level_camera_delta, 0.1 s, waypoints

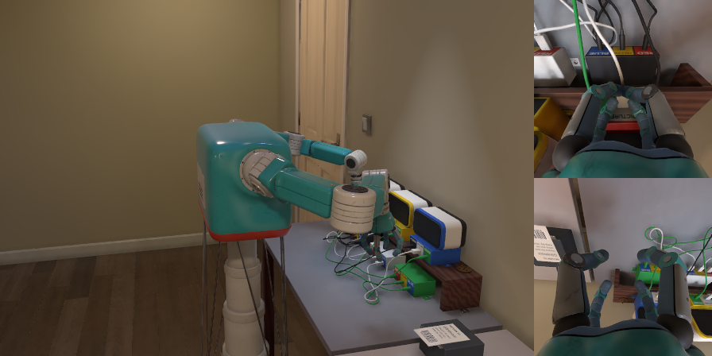R 324 601 1347, 15 99 6, 42 -12 90, 55, tips 0 -34 123, 34 0 123, 0 34 123, -34 0 123. L 373 684 1931, 17 98 5, -84 12 54, 11, tips 0 6 120, 7 0 121, 0 -18 123, -19 0 123. Base. Camera 816, 0 27 96, 100 1 0

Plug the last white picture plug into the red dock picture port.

R502500501500501500500t500499500i500500500m500500500r500500500 L505496501500500498489t500510499i504500496m500505494r505500494 B500500500
